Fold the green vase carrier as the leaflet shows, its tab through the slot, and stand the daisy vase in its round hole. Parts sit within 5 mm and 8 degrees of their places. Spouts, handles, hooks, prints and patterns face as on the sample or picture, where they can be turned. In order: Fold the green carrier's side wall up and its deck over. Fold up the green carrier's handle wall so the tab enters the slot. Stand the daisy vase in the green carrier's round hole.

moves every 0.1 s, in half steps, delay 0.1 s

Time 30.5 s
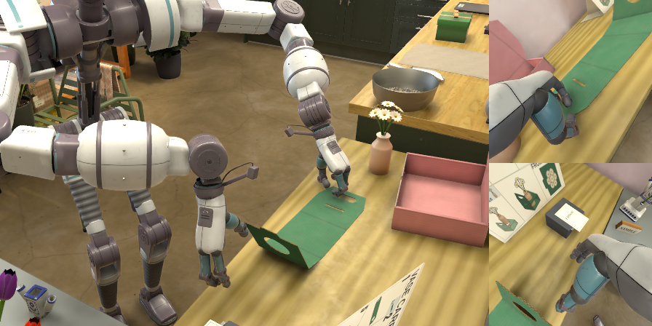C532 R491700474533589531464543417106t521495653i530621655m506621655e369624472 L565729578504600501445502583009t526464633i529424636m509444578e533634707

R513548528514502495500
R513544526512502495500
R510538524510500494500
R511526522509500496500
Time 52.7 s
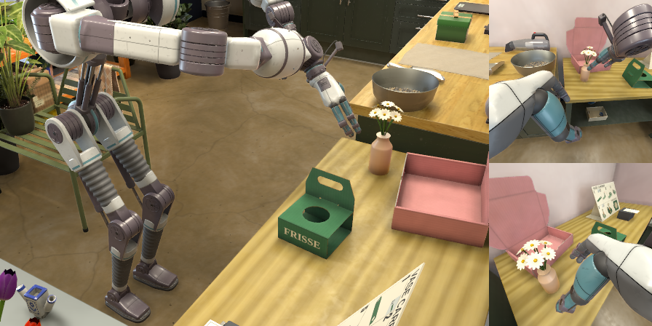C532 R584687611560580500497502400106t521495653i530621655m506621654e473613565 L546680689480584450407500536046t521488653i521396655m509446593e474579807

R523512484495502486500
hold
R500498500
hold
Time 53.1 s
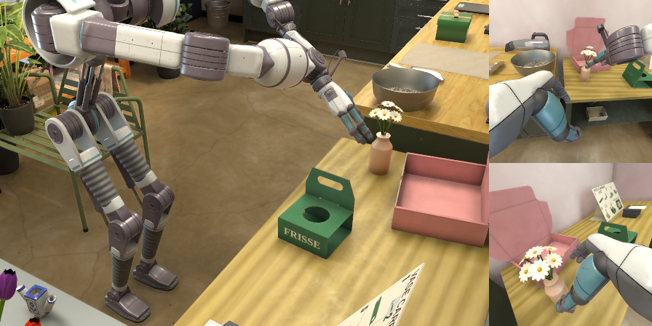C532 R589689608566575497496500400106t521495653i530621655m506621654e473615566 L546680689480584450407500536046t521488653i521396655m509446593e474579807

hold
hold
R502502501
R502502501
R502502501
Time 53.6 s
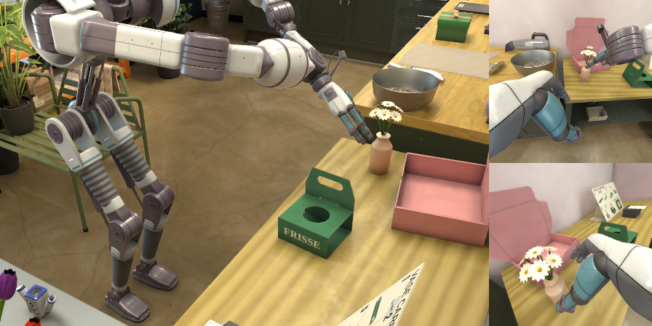C532 R589689608567575497496500400106t521495653i530621655m506621654e473615566 L546680689480584450407500536046t521488653i521396655m509446593e475579807

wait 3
Ri499500499m500499500
Rt500498500i497503499m500483498
Rt500495500i494506499m501451479
Rt500493499i493505499m502442457
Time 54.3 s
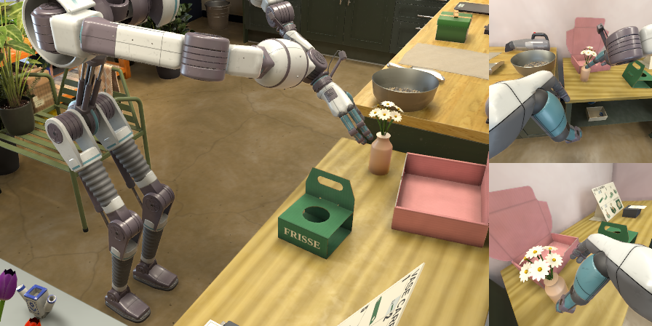C532 R589689608567575497496500400105t521494653i529621654m506617654e473615566 L546680689480584450407500536046t521488653i521396655m509446593e475579807

Rt500494499i494505499m502455444
Rm502480460
hold
Rm500499494
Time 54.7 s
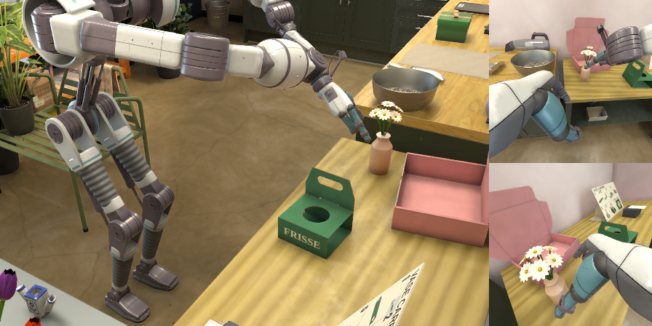C532 R589689608567575497496500400085t521486652i522629653m508556599e473615566 L546680689480584450407500536046t521488653i521396655m509446593e475579807

Rm500500498
hold
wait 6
R512518501t501501501i500492502
R527538501t501504501i500489502e505544520
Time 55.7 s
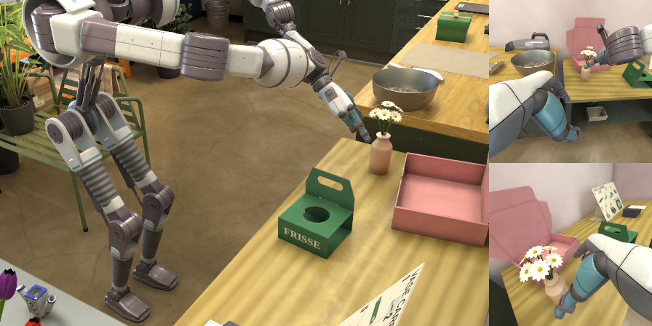C532 R589689608567575497496500400085t521486652i521629653m508554593e473615566 L546680689480584450407500536046t521488653i521396655m509446593e475579807

R535548501t500508501i500487501e504568524
R537546500t500511501i500489500e501570525
R538542498t500512501i500496500e500566529
R536540497i500496500e500564531
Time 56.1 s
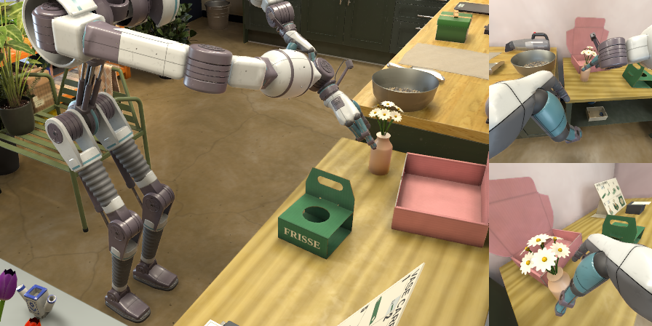C532 R597699608566575497496500400067t521496655i522613654m508554593e474630573 L546680689480584450407500536046t521488653i521396655m509446593e475579807

R529536500t500505499i500496500e500556531
R523530500t500502499e501540527
R518520501t500503500
R512518501t500504500
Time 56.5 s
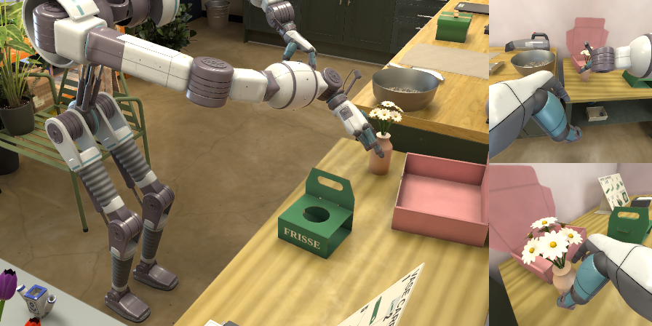C532 R603705607566575497496500400058t522503653i522609654m508554593e475639579 L546680689480584450407500536046t521488653i521396655m509446593e475579807

R507508498i500496500m500500499
R502502499t499500500i499500500
Rt500501500i500499500
Ri500502500
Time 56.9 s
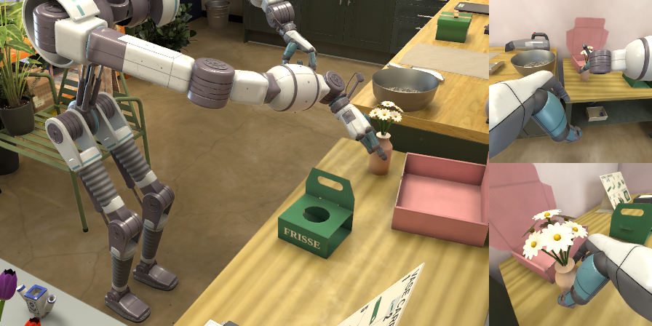C532 R604707607567574497496500400055t522506653i521608655m508554592e475639580 L546680689480584450407500536046t521488653i521396655m509446593e475579807

Rt500501500m500500501
hold
Rt500502500i500496500
Rt500504500i500495500
Rt500504500i500495500
Rt500504500i500495500
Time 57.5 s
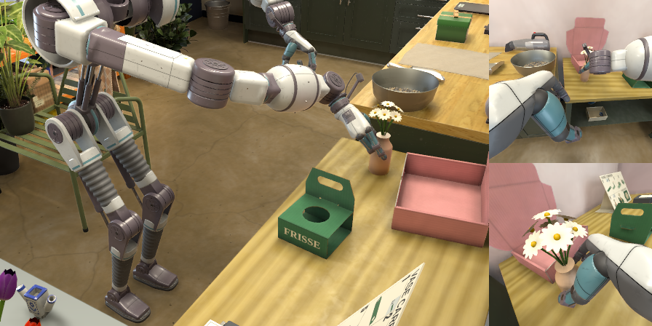C532 R604707607567574497496500400050t522509653i521605655m508554593e475639580 L546680689480584450407500536046t521488653i521396655m509446593e475579807

Rt500504500i500495500
Rt500504500i500495500
Rt500504500i500495500
Rt500504500i500495500
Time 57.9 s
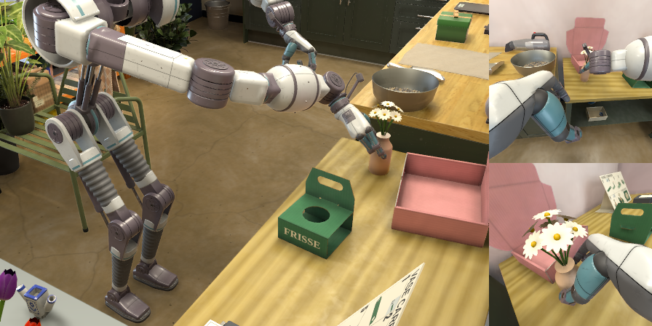C532 R604707607567574497496500400043t522514653i521598655m508554593e475639580 L546680689480584450407500536046t521488653i521396655m509446593e475579807

Rt500499500i500495500
Rt499500500i500499500
Rt500507500i501494500m500500498
Rt501515499i502488499m500499496
Rt501519498i502483498
Rm500500496
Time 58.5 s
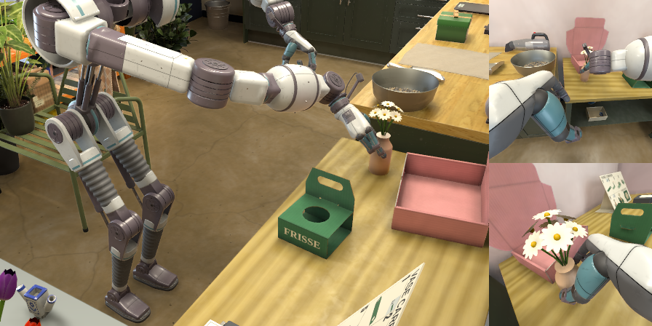C532 R604707607567574497496500400039t521515654i522596655m508554591e475639580 L546680689480584450407500536046t521488653i521396655m509446593e475579807

Rt501519498i502481497m500500496
Rm500500496
Rm500500496
Rm501500496
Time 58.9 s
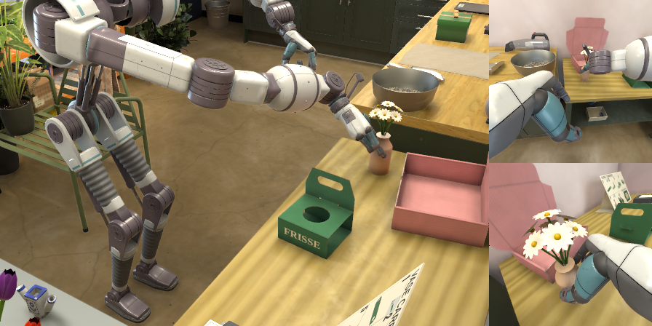C532 R604707608567574497496500400038t521516653i522595655m508554586e475639580 L546680689480584450407500536046t521488653i521396655m509446593e475579807

hold
R500492500m500500496
R500478500
R499456498
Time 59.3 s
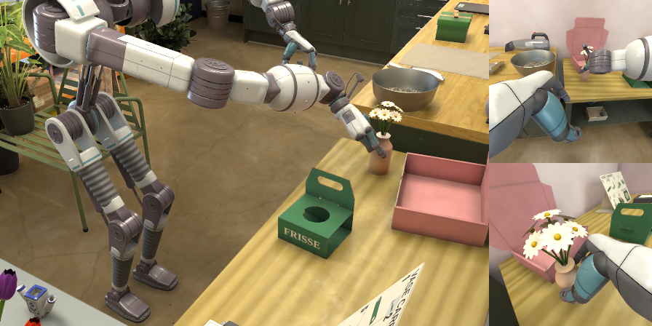C532 R604707607567575497496500400038t521516653i521595655m509554582e475639580 L546680689480584450407500536046t521488653i521396655m509446593e475579807

R495436495501498498500t504519498m500501498
R483426479500494500500
R468428458500488500500
R458434441500484500500
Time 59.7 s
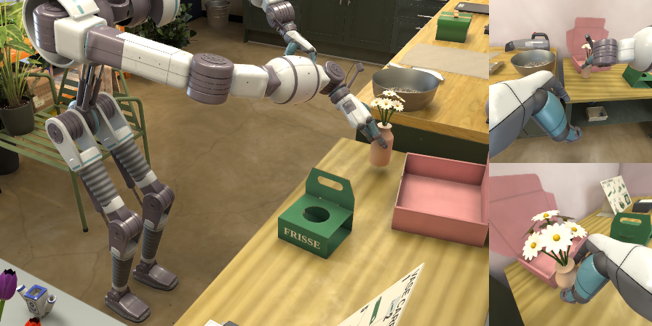C532 R603696606567574499498500400039t521516653i521595655m509555579e474633573 L546680689480584449407500536046t521488653i521396655m509446593e475579807

R454440434502482501500
R457438436502482501500
R460432443500482500500
R463424453500484500500
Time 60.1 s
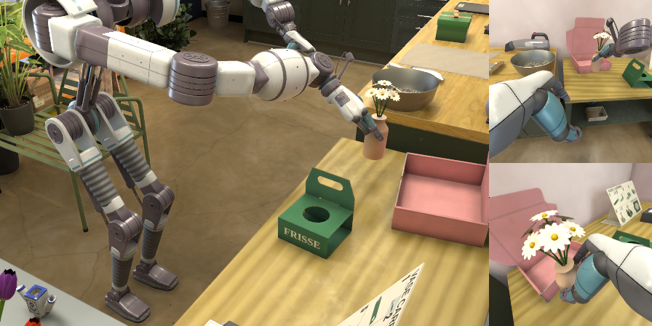C532 R594683593567574507510500400039t521516653i521595655m509555579e465624551 L546680689480584449407500536046t521488653i521396655m509446593e475579807

R469418461500488500500
R476412466502490501500
R479410471502492501500
R475416464500490500500
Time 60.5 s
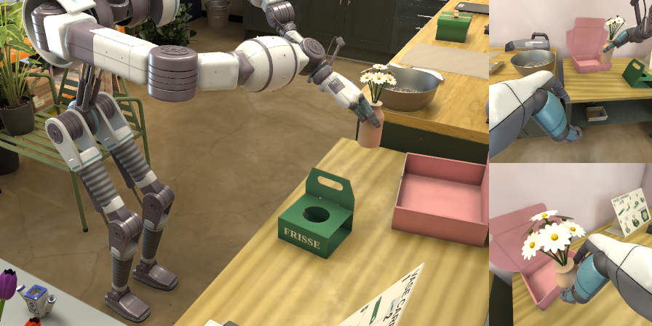C532 R587664584566574514520500402039t521516654i521595655m509555579e453611535 L546680689480584449407500536046t521488653i521396655m509446593e475579807

R465428453500486500500
R455448436500482500500
R448470426500480500500
R445486421502478499500
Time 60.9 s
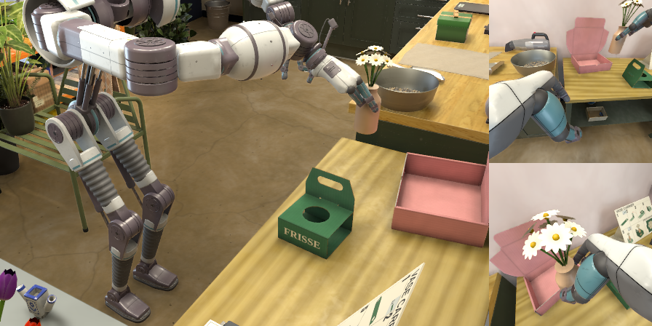C532 R579652573564575520531500405039t521516654i521595655m509555579e439606522 L546680689480584449407500536046t521488653i521396655m509446593e475579807

R445492421502476499500
R445496421500476500500e403496438
R444496423500478500500e407494448
R444496423502478501500e407496454
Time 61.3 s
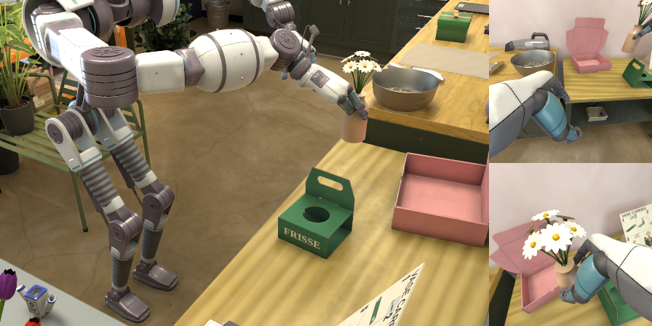C532 R569651559560574529544500410039t521516654i521595655m509555579e424606511 L546680689480584449407500536046t521488653i521396655m509446593e475578807

R445496421502478501500e404498457
R445502421500478500500e410498465
R446510423500478500500e415500470
R451524431501478498500e426508476
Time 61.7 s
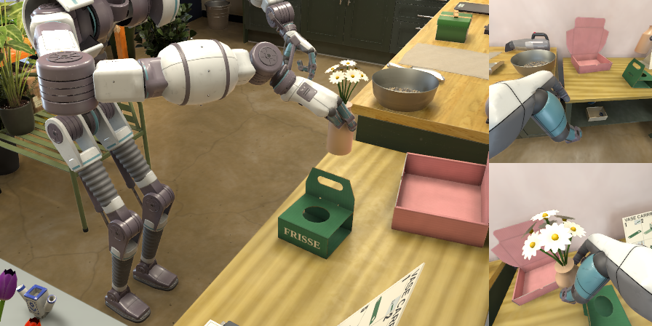C532 R557651543554575539558500419039t521516654i521595655m509555579e404605502 L546680689480584449407500536046t521488653i521396655m509446593e475579807

R458552441502482501500e443518482
R469568454502486501500e461524489
R480572468501490498500e474528495
R481588478500494500500e484534498
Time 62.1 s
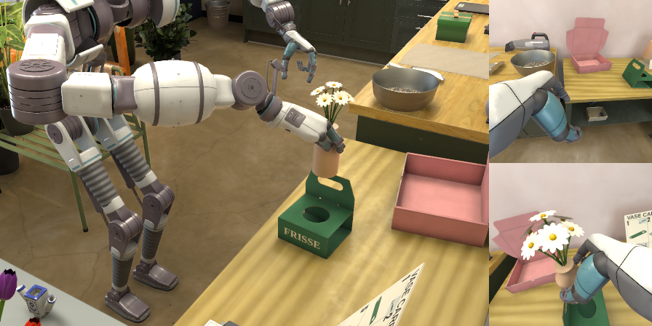C532 R548663529548574546569500428039t521516654i521595655m509555579e390610498 L546680689481584450407500536046t521488653i521396655m509446593e474578807

R486586482500496500500e496534499
R489574487500496500500e498530499
R492558492e504528501
R497528497e499516502
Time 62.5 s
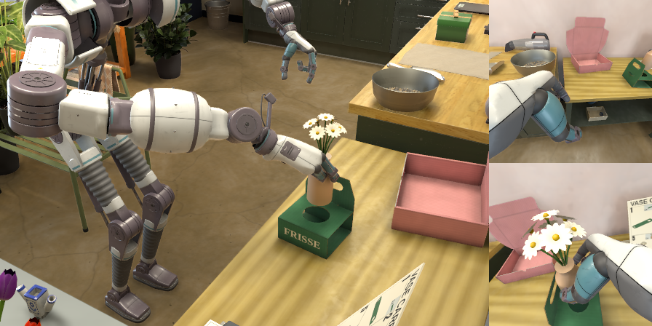C532 R545681526546574548572500430039t521516654i521595655m509555579e390617498 L546680689480584450407500536046t521488653i521396655m509446593e474578807

R498512501e504508501
Rt504519498i502482497m500501500e502502501
R499498502
hold
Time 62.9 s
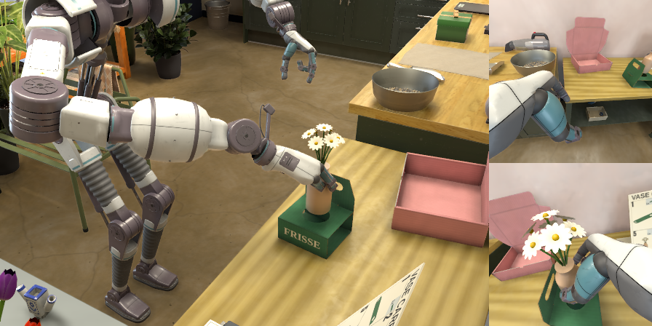C532 R545684526547574548572500430039t521516654i521595655m509556579e390618498 L546680689480584450407500536046t521488653i521396655m509446593e474578807

R496504501
R491512502
R491522504500502500500
R495526503
